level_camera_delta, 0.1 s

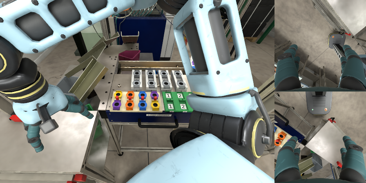R -198 294 142, -1 100 -2, -74 -2 -67, 112, tips 19 -66 131, 19 66 131, -19 66 131, -19 -66 131. L -529 56 -184, 0 100 0, 74 0 67, 112, tips 19 66 131, 19 -66 131, -19 -66 131, -19 66 131. Base. Head -42 48. Camera 504, 0 74 67, 100 0 0

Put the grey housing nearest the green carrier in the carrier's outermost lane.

R508490514488499505500r500500500 L500500500500500500500 E500500
